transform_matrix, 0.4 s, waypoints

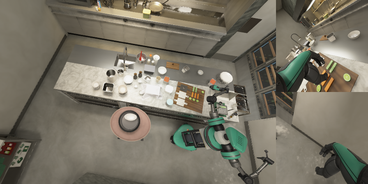R 461 -361 274, -1 0 -100, 92 -39 -1, 43, tips 15 18 124, 24 76 125, 6 76 125, -10 41 66, -21 39 60. L 260 703 266, -10 15 -98, 52 -83 -18, 32, tips 15 -23 125, 23 -70 126, 6 -70 126, -10 -40 66, -21 -39 60. Base. Camera -1152 228 1925, 12 35 -93, 98 -20 5
right matrix: 0.389 0.921 -0.006 0.461 0.921 -0.389 0.000 -0.361 -0.002 -0.006 -1.000 0.274; gripper: 0.043; thumb: 0.015 0.018 0.124; index: 0.024 0.076 0.125; middle: 0.006 0.076 0.125; ring: -0.010 0.041 0.066; little: -0.021 0.039 0.060
left matrix: 0.848 0.521 -0.102 0.260 0.531 -0.834 0.150 0.703 -0.007 -0.182 -0.983 0.266; gripper: 0.032; thumb: 0.015 -0.023 0.125; index: 0.023 -0.070 0.126; middle: 0.006 -0.070 0.126; ring: -0.010 -0.040 0.066; little: -0.021 -0.039 0.060
base: 0.000 0.000 0.000

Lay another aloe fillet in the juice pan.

right thumb: 0.015 0.018 0.125; index: 0.024 0.075 0.125; ring: -0.010 0.040 0.065
left matrix: 0.674 0.724 -0.147 0.200 0.739 -0.663 0.124 0.756 -0.007 -0.193 -0.981 0.203; middle: 0.006 -0.070 0.125; ring: -0.010 -0.041 0.066
